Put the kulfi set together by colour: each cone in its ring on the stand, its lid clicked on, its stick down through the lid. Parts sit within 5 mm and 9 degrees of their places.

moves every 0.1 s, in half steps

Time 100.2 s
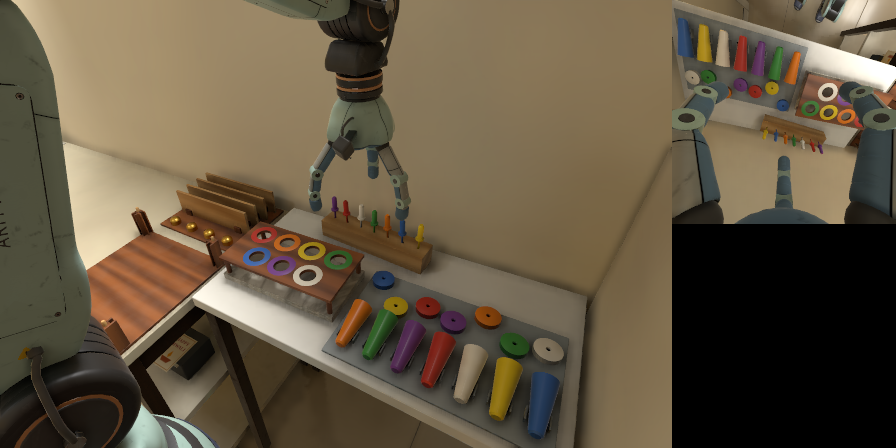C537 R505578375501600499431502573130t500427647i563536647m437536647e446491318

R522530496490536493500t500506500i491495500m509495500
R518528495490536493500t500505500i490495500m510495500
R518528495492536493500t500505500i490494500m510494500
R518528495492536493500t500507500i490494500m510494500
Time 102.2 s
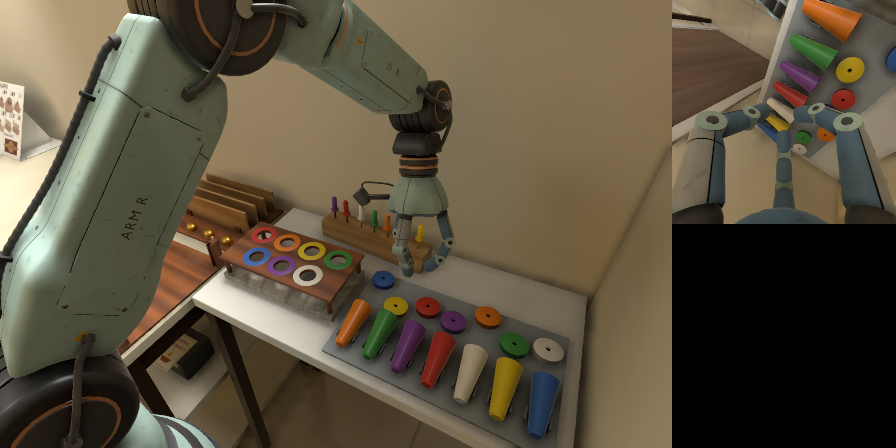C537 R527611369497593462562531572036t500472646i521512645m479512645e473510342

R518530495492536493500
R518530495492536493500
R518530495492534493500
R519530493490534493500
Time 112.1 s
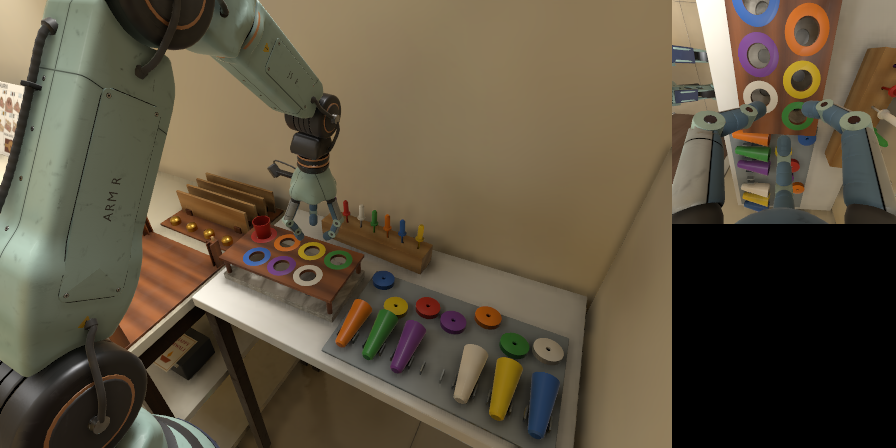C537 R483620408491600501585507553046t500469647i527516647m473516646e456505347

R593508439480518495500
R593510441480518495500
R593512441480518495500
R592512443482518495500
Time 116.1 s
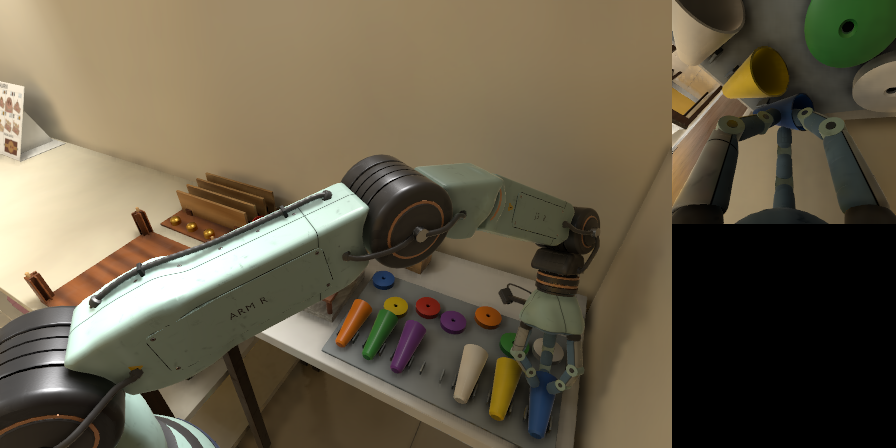C537 R576649339487585449599510490010t500488646i509506647m486509646e512562339

R492472495m509493495
R484442493
R475424490m505495497
R466418496502502500500t500504498m504498498
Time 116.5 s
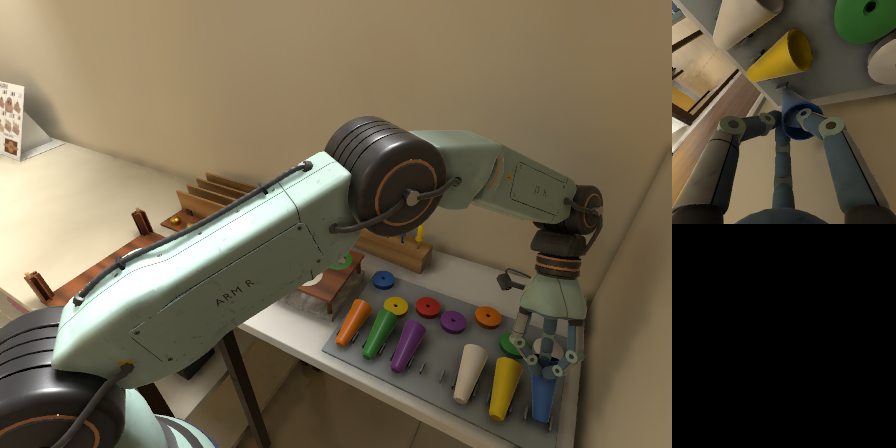C537 R572636338487585450599509491003t500491645i507504645m491503643e509550338

R445428512504502498500t500504498i493495496
R424442531506502496500t500506497i492494495m504500499
R409454541510502495500t500504498i493495496m503501500
R404464547514504495500t500505497i492494495m504501498
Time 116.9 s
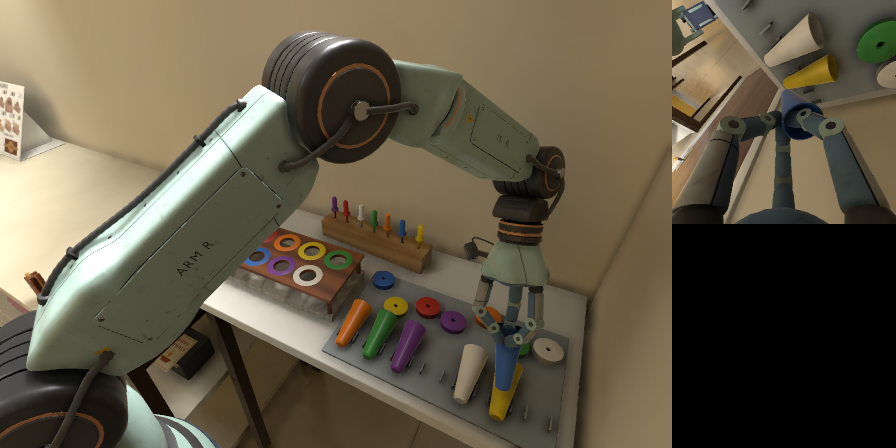C537 R555624345490589455599506490002t500491645i507504645m491504644e496529338

R404472551516504495500t500506497i491493494m506500497
R404478553517504493500t500507497i490492494m506499497
R406482553517504493500
R406484553517506493500
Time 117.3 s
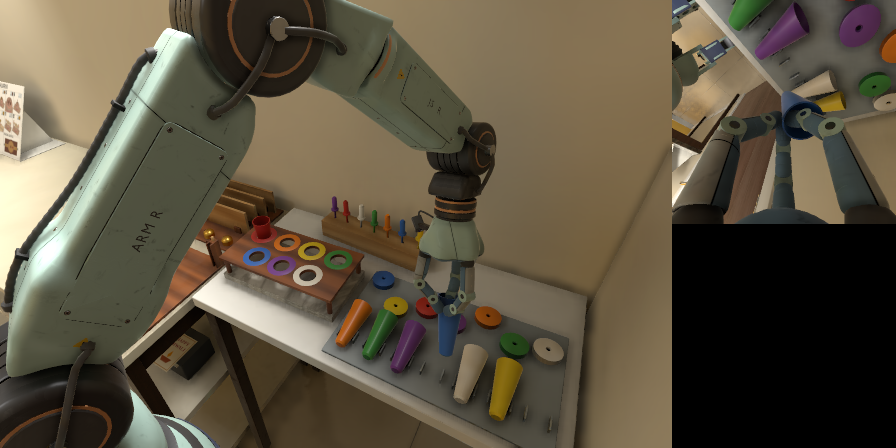C537 R534620357494594467599501487002t500492645i507504645m491504643e481513338

R406486553517506493500i490491493
R406488555519504493500m505500498
R406488555519504493500
R406490555517504493500
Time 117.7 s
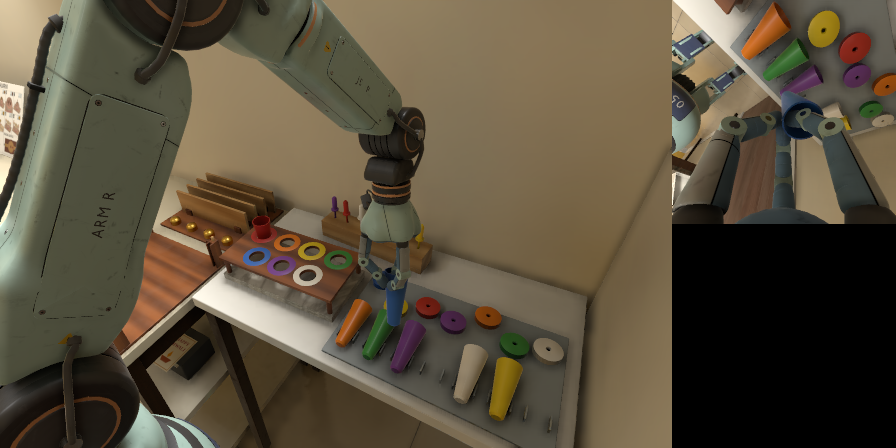C537 R513617369500598479599497484002t500491645i507504645m491504643e466503336

R406492555517504493500
R406492555517504493500
R406492555516504495500
R406494555518504495500
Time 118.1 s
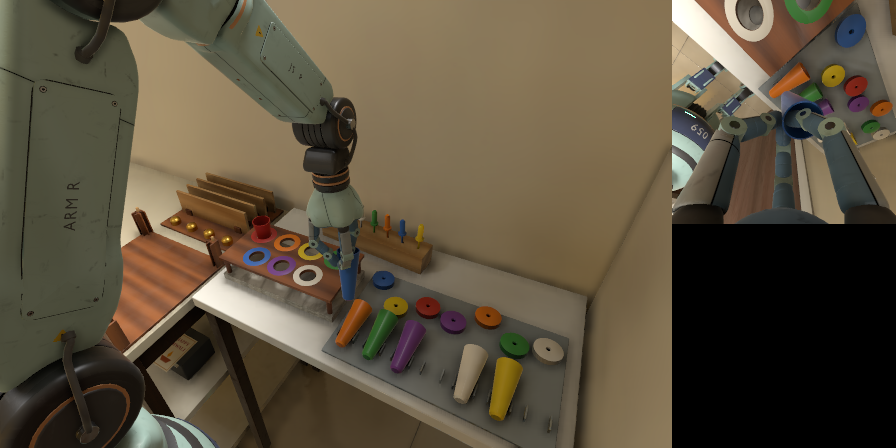C537 R492616381505599491598493481002t500491645i507504645m491504643e454497333

R406496557519504493500
R406496557517504493500t501507496i490490493m505501499
R406498557517504493500
R406500557519504493500
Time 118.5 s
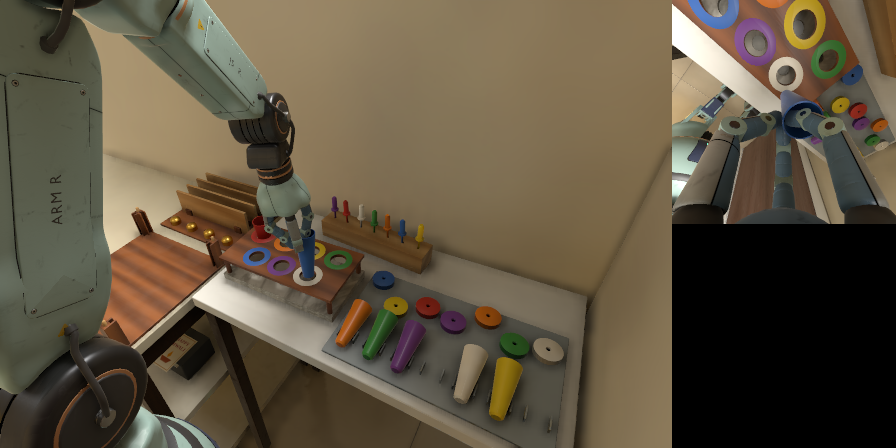C537 R471615394511599504597490476002t500492645i507504645m491504644e446494331

R408498557519502493500
R406500557517502493500
R405502559515504493500t501507496i490489492
R410504558512502495500
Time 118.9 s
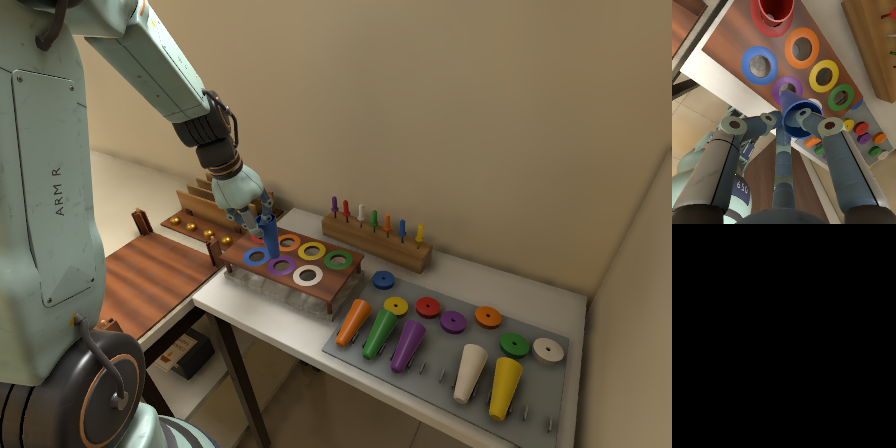C537 R451615407518597515595487473002t500491645i507504645m492504644e440494334

R422508548508500499500
R441510536506500500500
R468506520t501508496m504502499
Rt501505497i493492494m499504501
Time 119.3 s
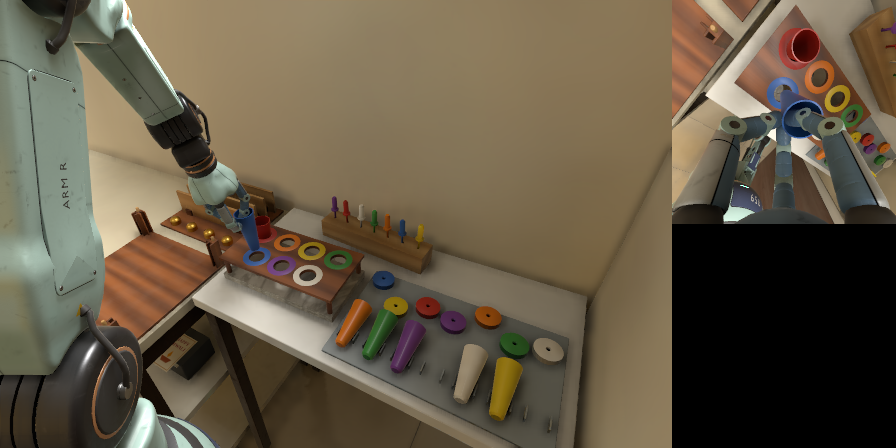C537 R440616413518597518595487472002t500491645i508503645m492504644e436497340

Rt501505497
Rt501505497i492492494
Rt501505497
hold
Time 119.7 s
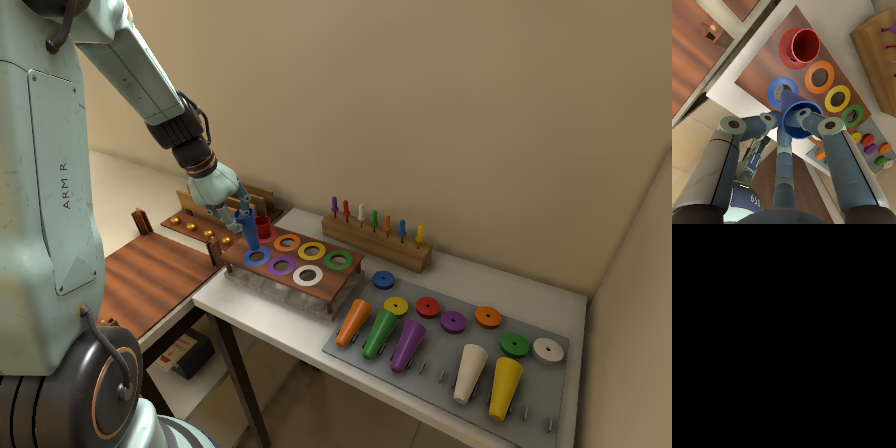C537 R441616413518597518595488472004t500491645i507503645m490507645e436496340

R504514500500500504500
R510538499497500512500
R510562499497500512500
R504576498500500506500t501505497m502500499
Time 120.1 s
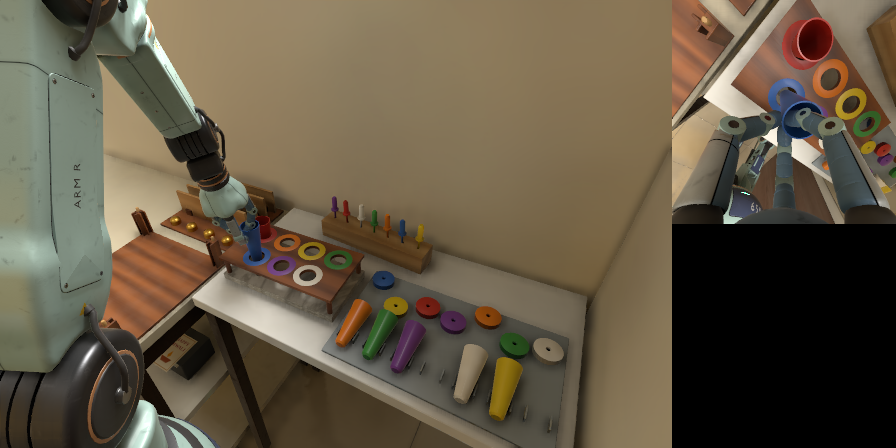C537 R442626413512598517596493473004t500491645i507503645m490507645e438499345

R500570498
R500548500t501506497i491492494m503499499
R500526500t501505498i492493495m501500500
R500510500t501505498
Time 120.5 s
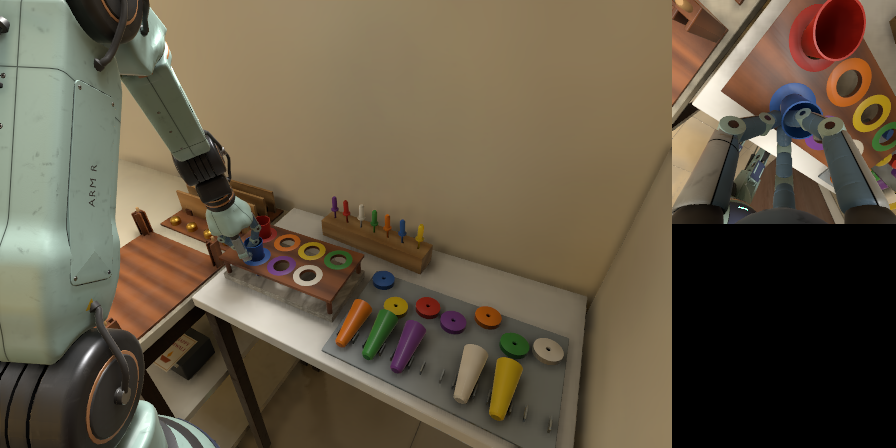C537 R442636413511598517596494473004t500491645i507503645m490506645e438504352

Ri493493495
Rt501505497
hold
Rt500503499i496496498m501500500
Rt500500501i499500500m501500500
Rt500498500i502501500m498501500
Rt500497500
R500502500
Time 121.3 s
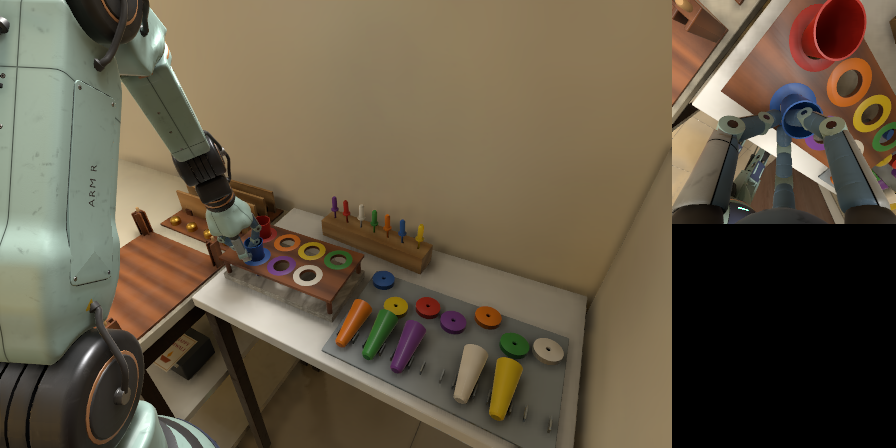C537 R442636413511598517596494473007t500489645i509505645m489507645e438504352

Rt500499500
Rm501499500
Rt500499501i503502501m500500501
Rt500498501i504503501m499500501
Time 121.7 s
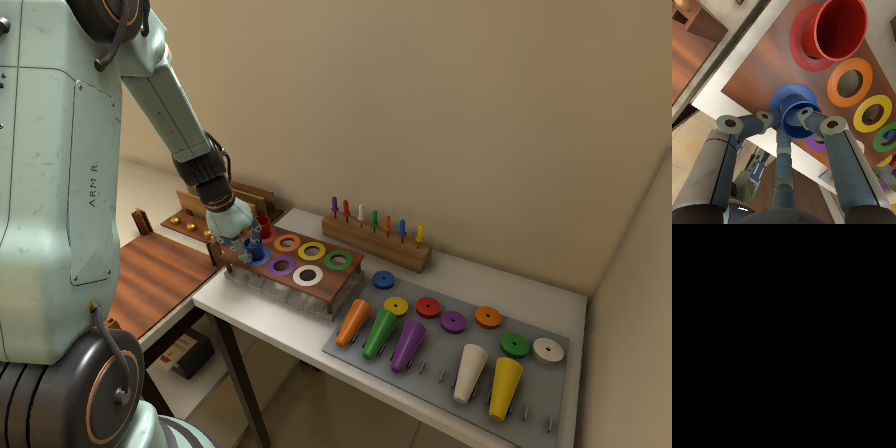C537 R442636413511598517596494473009t500487645i509504645m488507645e438504353

Rt500497501m498501501
hold
hold
hold
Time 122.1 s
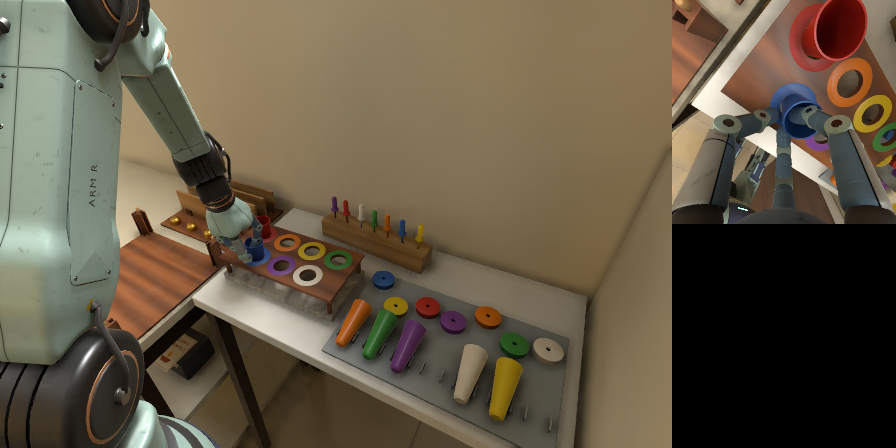C537 R442636413511598517596494473015t500484647i513507646m487508646e438504353

R500484500t500489500i510506500m491506500
R502468500t500485500i514508500m487508500
R510454495500500502500
R525450490498498504500t500493500
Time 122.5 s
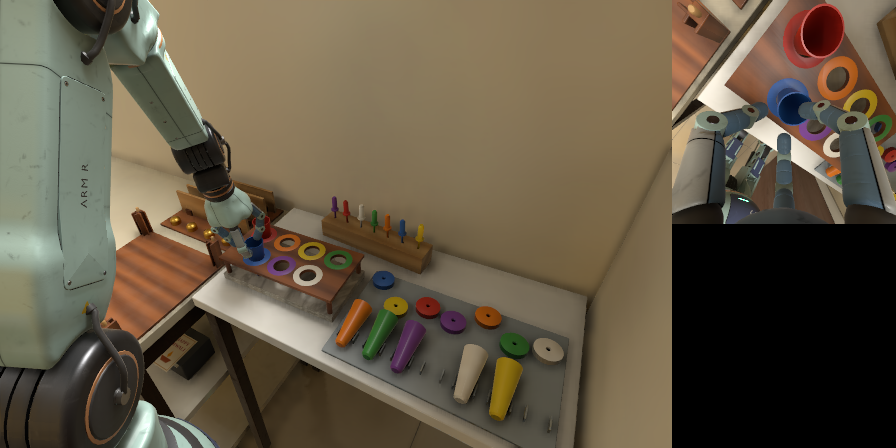C537 R444628412510598517596495473042t500470647i525514646m475514646e439501348

R554468480491494509500
R580492472483490517500
R591504468478486520500
R591510466478484522500
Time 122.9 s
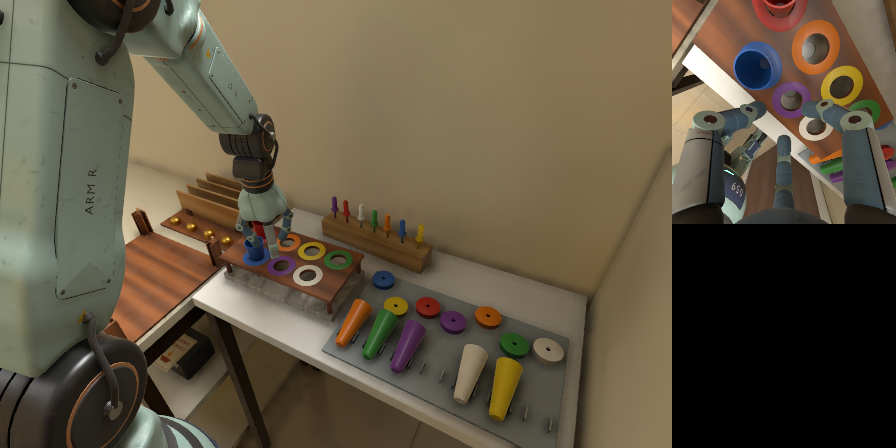C537 R460626406496600504598504481046t500469647i527515646m474515646e446501345

R591514466478486522500
R589514468478486520500
R589516468478484520500
R589518466478484522500
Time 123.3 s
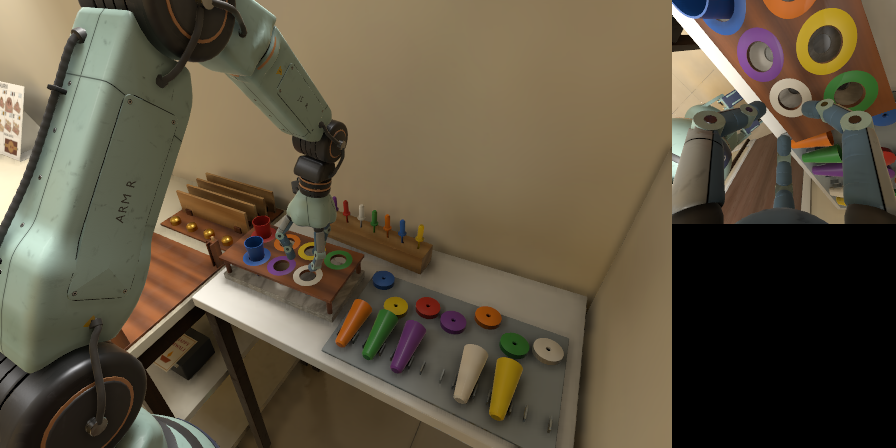C537 R479629398480597487598519490046t500469647i527515646m474515646e460508350

R587518466478486522500
R589520466478486520500
R589520468478486520500
R587520468480486521500
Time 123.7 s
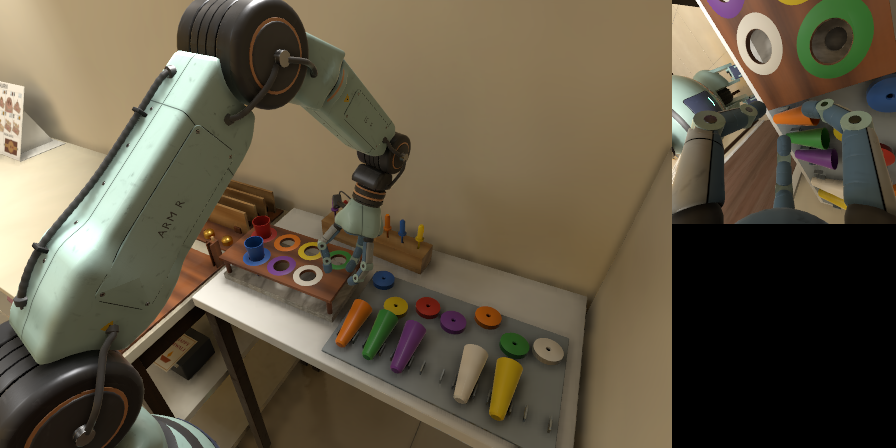C537 R496633391467590472594533496046t500469647i527515646m474515646e475522356

R572518471487490515500
R552514478492494505500
R527508488
hold
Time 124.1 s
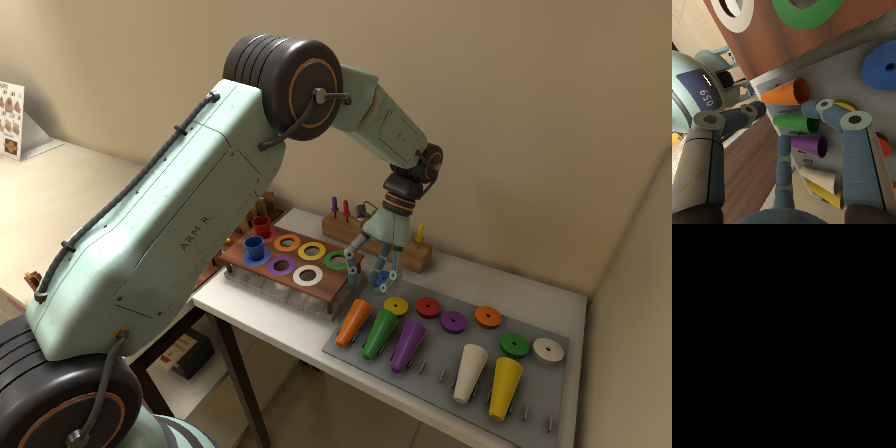C537 R508636386463585464592539498046t500469647i527515646m474515646e483532358

R500500500500500500500
hold
R500504500t500505500i496498500m504498500
R496528504
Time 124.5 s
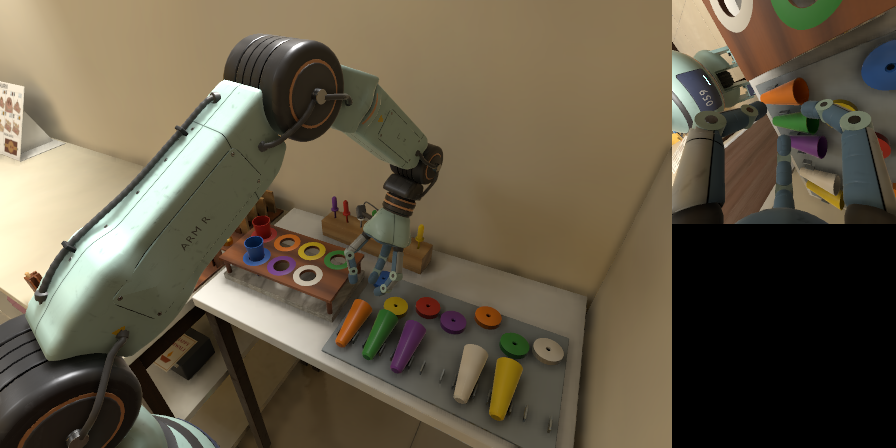C537 R508637386463585464592540498042t500471647i526515646m475515646e484532358

R490552505t500505500
R486556501500502500500t500505500i496498500m504498500
R485546491t500505500m503498500
R482530479t500505500i496498500m503498500
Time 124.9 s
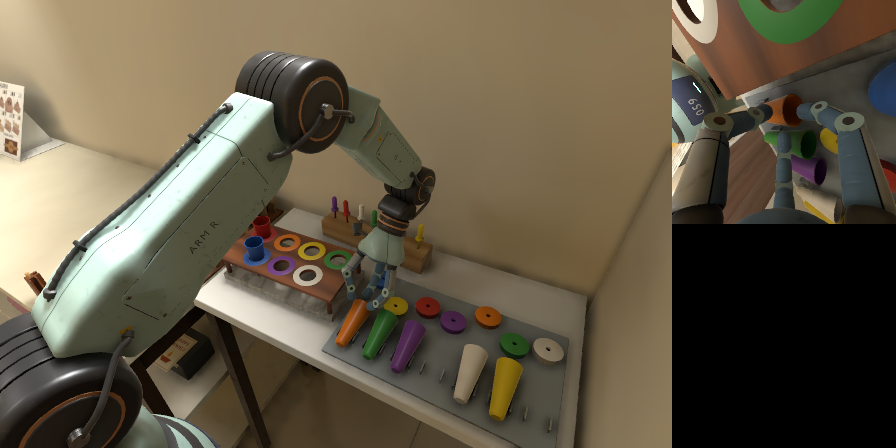C537 R505648385462585464592540497032t500478647i521512646m479512646e485537361

R482514475t500505500i496498500m503498500
R489502483t500505500m503498500
Rt500505500i496498500m503498500
Rt500505500i496498500m504498500
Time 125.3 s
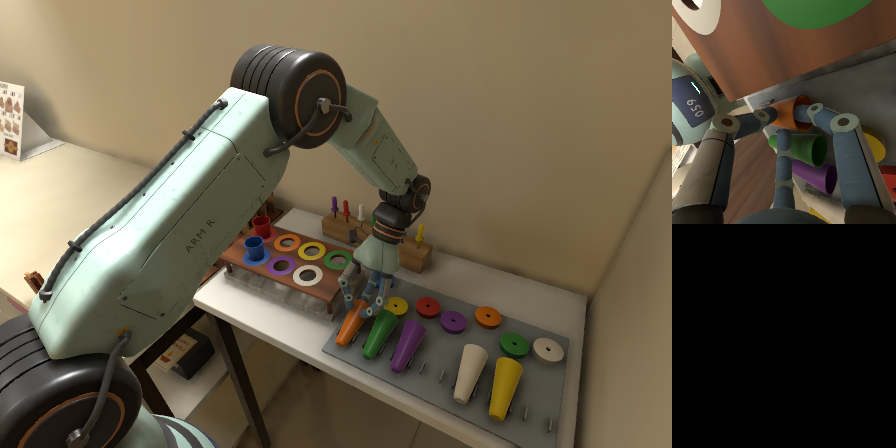C537 R503649382462585464592540497022t500484647i517510646m482510646e484535360

Rt500505500i496498500m504498500
R500500500t500505500i496498500m504498500
Rt500505500i496498500m504498500
Rt500501500i496498500m499500500
